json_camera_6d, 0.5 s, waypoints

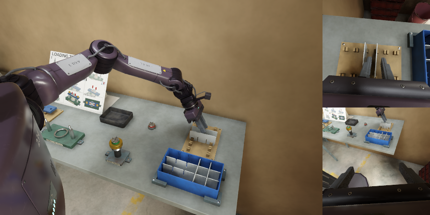R 111 313 282, -4 -1 100, 100 -3 4, 110. L 193 93 968, 50 81 32, -38 54 -75, 22. Base. Camera 735, 0 -81 -58
{"right": {"position": [0.111, 0.313, 0.282], "rotation": [-0.028, -1.000, -0.011, 0.999, -0.028, 0.039], "gripper": 0.110}, "left": {"position": [0.193, 0.093, 0.968], "rotation": [0.781, -0.251, -0.572, -0.380, 0.536, -0.754], "gripper": 0.022}, "base": [0.000, 0.000, 0.000]}

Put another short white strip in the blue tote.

{"right": {"position": [0.111, 0.312, 0.282], "rotation": [-0.027, -1.000, -0.011, 0.999, -0.028, 0.039], "gripper": 0.110}, "left": {"position": [0.193, 0.125, 0.989], "rotation": [0.780, -0.252, -0.573, -0.379, 0.537, -0.753], "gripper": 0.022}, "base": [0.000, 0.000, 0.000]}
